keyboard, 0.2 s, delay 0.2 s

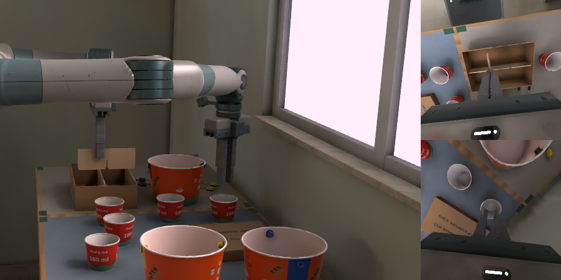R 59 441 1620, 0 100 0, 70 0 71, 18. L -292 419 1748, 0 100 1, -27 -1 96, 2. Base. Camera 557, 1 21 98, 100 -5 0

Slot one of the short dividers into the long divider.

-
